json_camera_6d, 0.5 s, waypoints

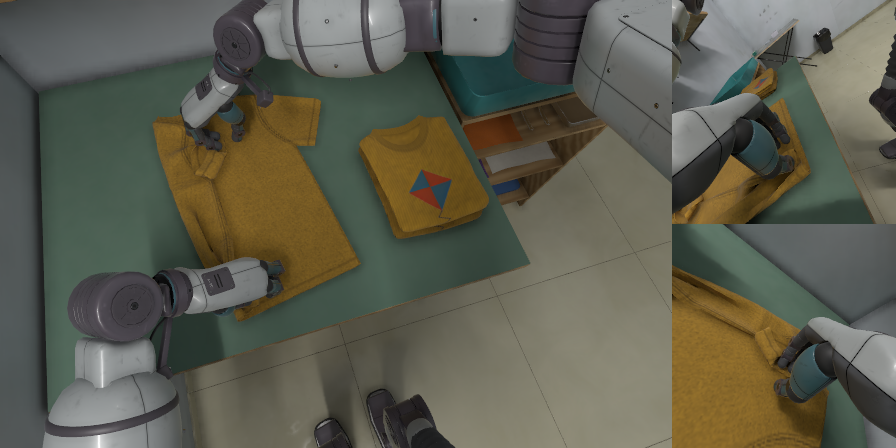R -229 -178 816, 7 32 95, -97 26 -2, 22, tips 21 37 153, 30 79 154, 6 80 154. L -140 123 693, 6 27 96, -89 45 -7, 23, tips 21 -36 153, 30 -79 154, 6 -79 154. Base. Camera 721, 2 -38 -93
{"right": {"position": [-0.229, -0.178, 0.816], "rotation": [0.253, 0.912, -0.322, -0.965, 0.261, -0.019], "gripper": 0.022, "thumb": [0.021, 0.037, 0.153], "index": [0.030, 0.079, 0.154], "middle": [0.006, 0.080, 0.154]}, "left": {"position": [-0.140, 0.123, 0.693], "rotation": [0.454, 0.851, -0.265, -0.889, 0.454, -0.066], "gripper": 0.023, "thumb": [0.021, -0.036, 0.153], "index": [0.030, -0.079, 0.154], "middle": [0.006, -0.079, 0.154]}, "base": [0.000, 0.000, 0.000]}

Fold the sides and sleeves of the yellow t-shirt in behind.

{"right": {"position": [-0.202, -0.190, 0.751], "rotation": [-0.313, 0.917, -0.248, -0.948, -0.319, 0.018], "gripper": 0.036, "thumb": [0.021, 0.030, 0.153], "index": [0.030, 0.086, 0.154], "middle": [0.006, 0.086, 0.154]}, "left": {"position": [-0.167, 0.107, 0.622], "rotation": [0.817, 0.560, -0.136, -0.575, 0.782, -0.241], "gripper": 0.037, "thumb": [0.021, -0.029, 0.153], "index": [0.030, -0.086, 0.154], "middle": [0.006, -0.086, 0.154]}, "base": [0.000, 0.000, 0.000]}
